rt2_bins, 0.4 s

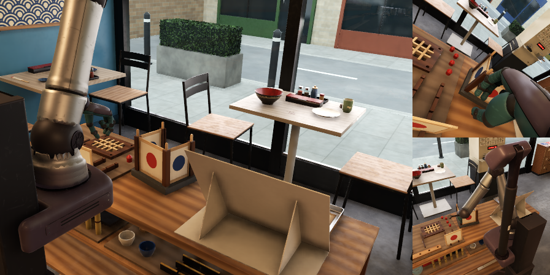R 398 234 1044, 13 -4 -99, 97 -20 13, 20, tips 15 30 125, 24 65 125, 7 65 125, -10 40 67, -22 39 60. Base. Camera -459 -744 1580, 77 50 -39, 56 -83 5

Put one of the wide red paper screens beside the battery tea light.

0 105 181 115 130 131 157 203 128 128 128 128 128 128 128 128 128 128 128 128 128 128 128 128 128 128
